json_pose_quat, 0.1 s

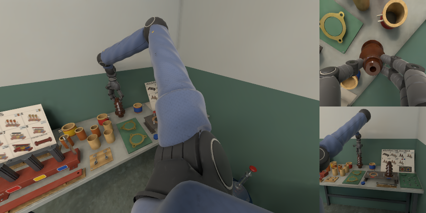R 762 -728 177, 0 1 -100, 100 -5 0, 36, tips 0 -32 176, 15 27 178, -15 27 178. Base. Head -68 32. Camera 91 -92 639, 32 -78 -54, -93 -38 0
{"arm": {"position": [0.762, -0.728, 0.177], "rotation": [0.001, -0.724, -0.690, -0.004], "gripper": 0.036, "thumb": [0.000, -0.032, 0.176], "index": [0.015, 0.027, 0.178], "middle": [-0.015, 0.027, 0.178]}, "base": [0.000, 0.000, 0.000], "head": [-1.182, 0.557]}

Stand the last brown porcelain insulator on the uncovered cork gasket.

{"arm": {"position": [0.743, -0.727, 0.202], "rotation": [0.002, -0.724, -0.690, -0.004], "gripper": 0.021, "thumb": [0.000, -0.004, 0.165], "index": [0.015, 0.005, 0.170], "middle": [-0.015, 0.004, 0.170]}, "head": [-1.180, 0.558]}
